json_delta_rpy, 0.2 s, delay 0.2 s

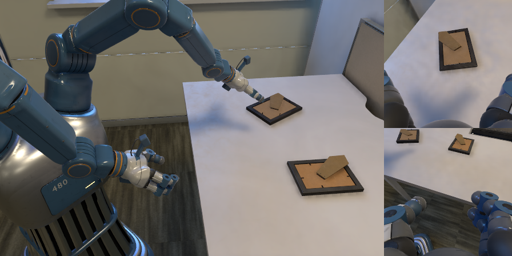R 437 127 145, 40 75 -53, 88 -47 0, 66, tips 0 -45 116, 15 44 118, -15 43 118. L 383 621 154, 19 74 -64, 95 -31 -9, 115, tips 0 90 102, 15 -91 103, -15 -91 103. Camera 844 -246 712, -50 61 -61, 77 63 -1

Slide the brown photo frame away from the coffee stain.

{"done": true}
